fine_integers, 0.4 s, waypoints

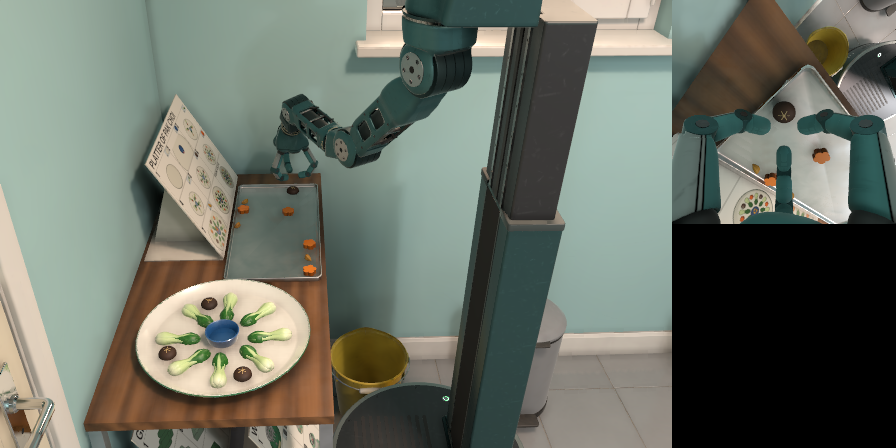R 363 -488 54, 0 0 -100, -30 95 0, 35, tips 0 -26 137, 22 13 137, -22 13 136. Base. Camera 300 1148 935, -3 -84 -54, -100 3 1
36266,-48752,5408,4790,-31027,24,3473,0,-2555,13655,2210,1276,13674,-2245,1296,13606,0,0,0

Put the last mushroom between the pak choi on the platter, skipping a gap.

36469,-48353,983,4677,-31086,37,3509,0,-2568,13678,2233,1289,13687,-2293,1266,13620,-1,0,2
